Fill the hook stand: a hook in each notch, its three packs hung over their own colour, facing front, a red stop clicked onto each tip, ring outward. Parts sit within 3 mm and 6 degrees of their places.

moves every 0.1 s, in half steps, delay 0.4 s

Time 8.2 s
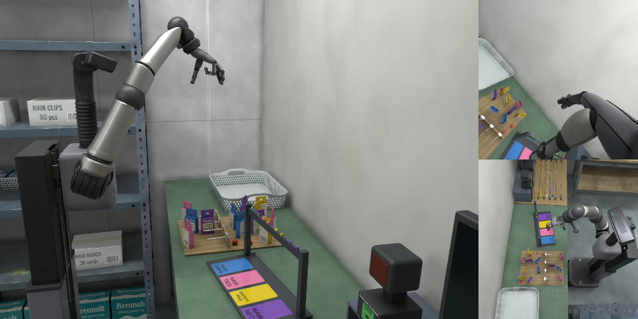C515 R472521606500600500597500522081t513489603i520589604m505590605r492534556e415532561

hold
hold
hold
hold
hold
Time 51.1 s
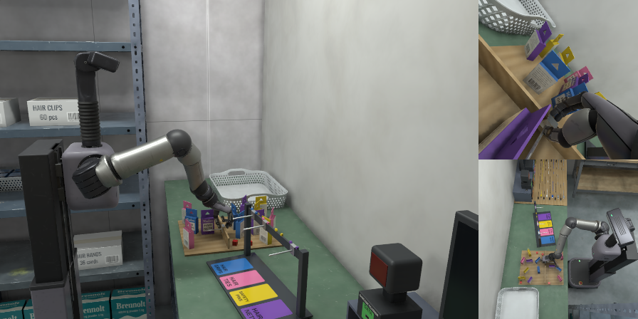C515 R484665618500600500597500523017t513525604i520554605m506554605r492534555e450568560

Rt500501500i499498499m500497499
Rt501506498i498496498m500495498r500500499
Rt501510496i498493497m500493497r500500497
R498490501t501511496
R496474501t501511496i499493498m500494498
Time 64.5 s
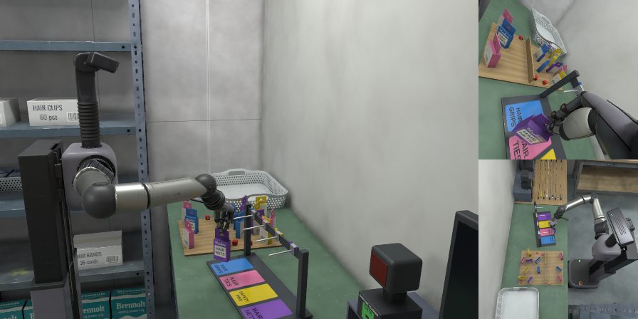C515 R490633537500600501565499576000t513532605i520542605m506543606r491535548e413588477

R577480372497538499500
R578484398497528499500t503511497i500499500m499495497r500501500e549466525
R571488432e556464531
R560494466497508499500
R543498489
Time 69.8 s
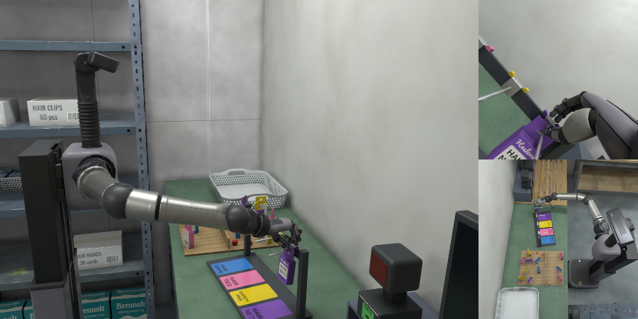C515 R537627504544588518581452534015t512525605i519553606m505553606r491534555e426588484

R494492502
R492484503
R491464503
R489444510
R476434534501506502500
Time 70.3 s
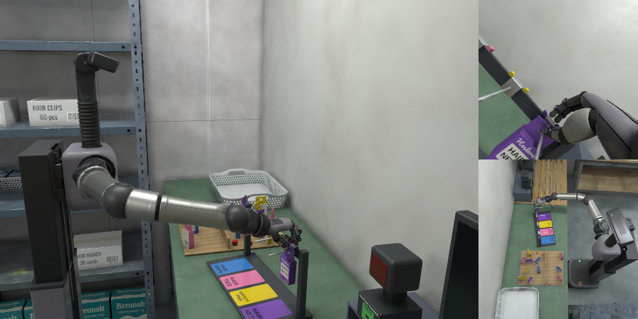C515 R537627504544588518581452534015t512525605i519553606m505553606r491534555e426588484

R460438561499512504500
R448456580500518506500e463458486
R443478589500520506500
R442494593503522508500
R444504611503526508500
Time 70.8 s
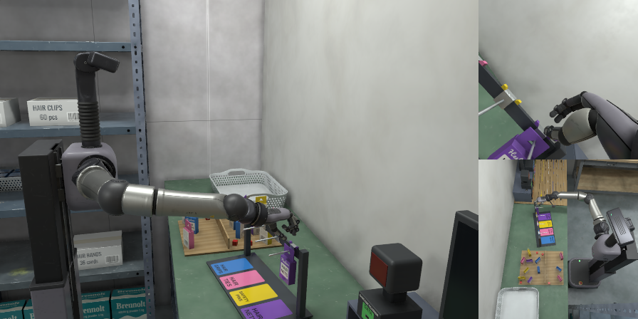C515 R534618508544588517582453532015t512526605i519553606m505553606r491534555e423583482

R449508631503532509500
R467510644503534508500
R485512648505534507500
R500514636505528507500
R509514618506522504500
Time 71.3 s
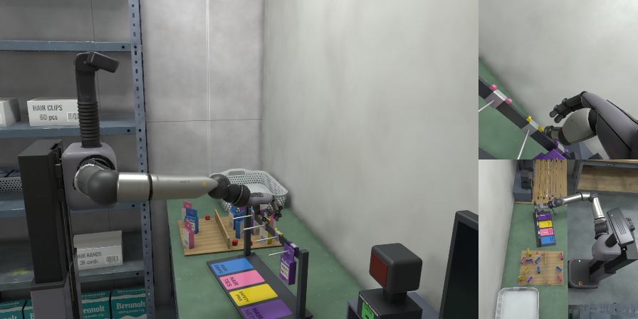C515 R522617528540591511589459518015t512526605i519553606m505553606r491534555e419577482

R509510590503514503500
R508506563
R502502542
R501502525
hold
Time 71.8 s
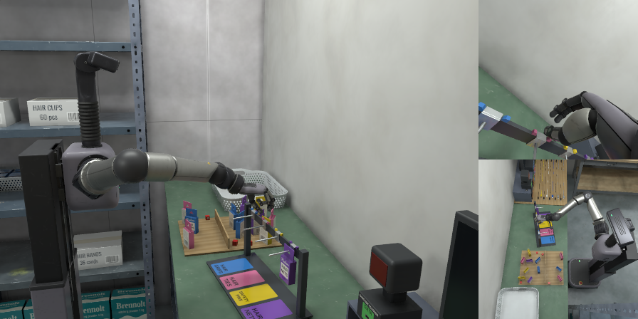C515 R522619553537593506593463500015t512526605i519553606m505553606r491534555e434567496

hold
R498498505
R497498503
hold
hold
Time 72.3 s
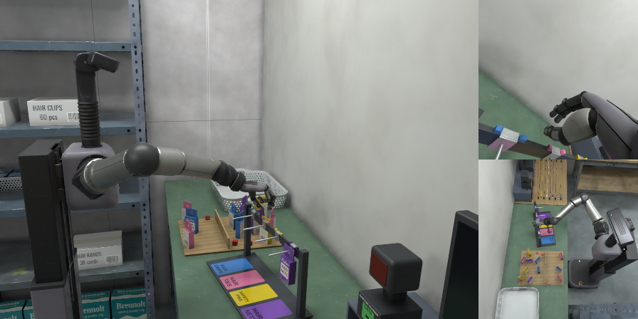C515 R522620558537593506593463499015t512526605i519553606m505553606r491534555e437566501

hold
B503502500
B512510499
B524519499
B532525498
B531524499
B522518499
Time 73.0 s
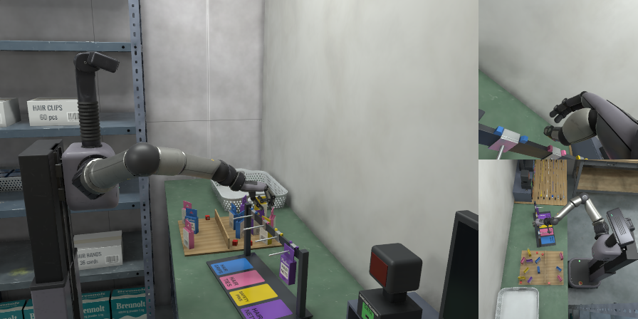C515 R523620559537593506593463499015t512526605i519553606m505553606r491534555e438566503

hold
hold
hold
hold
hold
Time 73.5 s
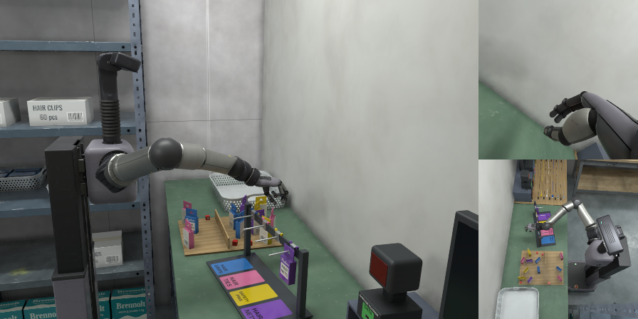C515 R535621573537593505593463499015t512526605i519553606m505553606r491534555e448566514

hold
hold
hold
R492506520501504502500
R489516546501512504500
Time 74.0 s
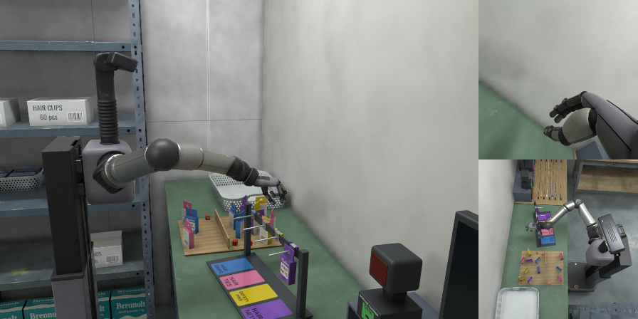C515 R533620572537593505593463499015t512526605i519553606m505553606r491534555e448566514

R482528579506534511500
R476538604512556517500
R471544621518574519500
R469548626522582520500
R466548629524586519500
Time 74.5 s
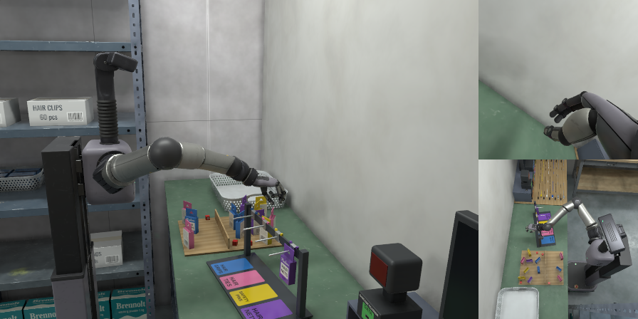C515 R532622575536593505593464495015t512526605i519553606m505553606r491534555e449565517

R463550628527586516500e540550664
R463550628528586513500e527566658
R462550624529584511500
R464548617528574507500
R467546603522562503500
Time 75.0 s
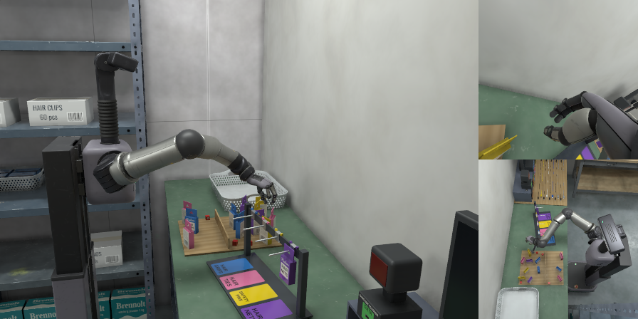C515 R527631598525597502581480445015t512526605i519553606m505553606r491534555e461565545

R474540575515540499500
R483534547508522499500
R491524522
R496518508
hold
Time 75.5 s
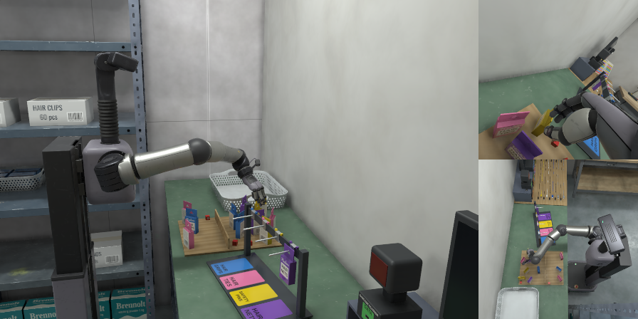C515 R520642623522597508540499409015t512526605i519553606m505553606r491534555e463580578

R498504501
hold
hold
hold
hold
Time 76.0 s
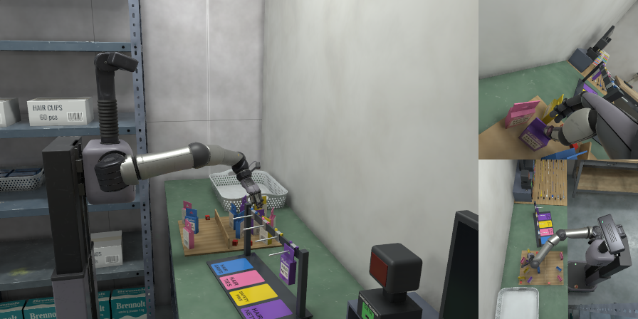C515 R519645626523597509537500407015t512526605i519553606m505553606r491534555e463583582

hold
R497498497
hold
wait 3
R498514501
R498526501500498500500
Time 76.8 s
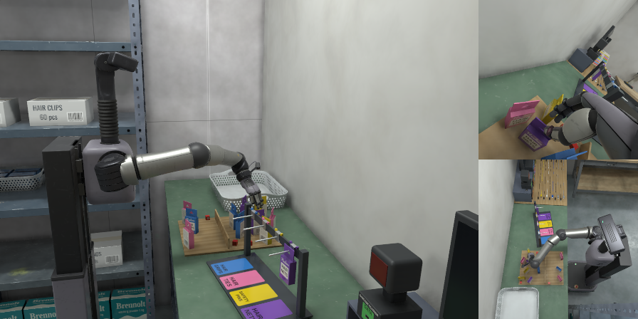C515 R519646625523597509537500407015t512526605i519553606m505553606r491534555e463583581

R499532503
R499526503
R498516501
hold
hold
hold
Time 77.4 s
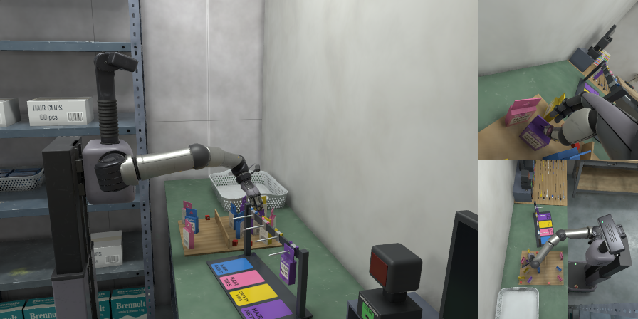C515 R519649626522597509538500407015t512526605i519553606m505553606r491534555e463585582

hold
Rt500506500i500493500m500494500
hold
Rt500506499i500493499m500494499
Rt500506499i500494499m500494499
R498486501t500505500m500495500e503502497
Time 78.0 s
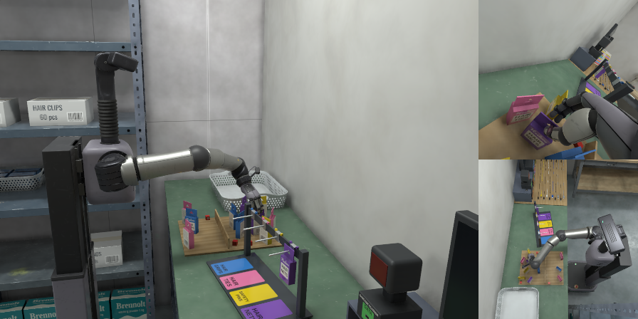C515 R519651626522597509538500407015t512526605i519553606m505553606r491534555e463586582

R498464501t500501500i500499500m501500500
R498428501t501505498i499498499m500499499r500500499
R497386499t501507497i499497499m500498498r500500497
R498352501t501508497i499496498m499495498
R496330499i499495498e483422489
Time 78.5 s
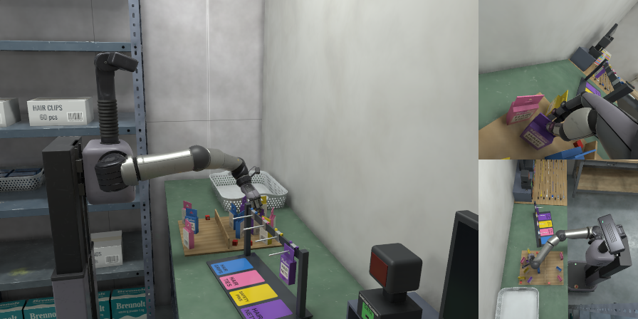C515 R519650626522597509538500407000t512532605i520544606m505545606r491534555e463586582

R496324489500496500500r500500498e482420479
R495326470500492500500r500500498e483418457
R495346434500480500500m500497498r500500498e488414415
R495376391500468500500e490418359
R494408353500458500500r500501498e487434316
